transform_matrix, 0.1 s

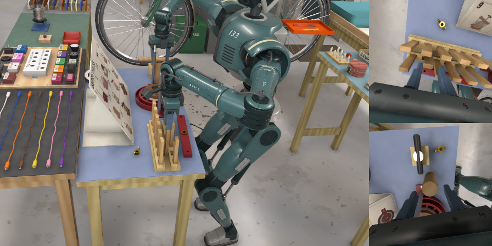R 339 -267 123, 0 0 -100, -99 -16 0, 58. L 393 278 153, 0 -1 -100, -2 -100 1, 34. Base. Camera 598 1235 872, -22 -78 -59, -98 20 9
right matrix: 0.159 -0.987 0.003 0.339 -0.987 -0.159 -0.001 -0.267 0.001 -0.003 -1.000 0.123; gripper: 0.058
left matrix: 1.000 -0.016 0.004 0.393 -0.016 -1.000 -0.007 0.278 0.004 0.007 -1.000 0.153; gripper: 0.034
base: 0.000 0.000 0.000

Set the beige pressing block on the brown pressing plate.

right matrix: 0.159 -0.987 0.003 0.340 -0.987 -0.159 -0.001 -0.267 0.001 -0.002 -1.000 0.123
left matrix: 1.000 -0.011 0.004 0.391 -0.011 -1.000 -0.003 0.283 0.004 0.003 -1.000 0.151
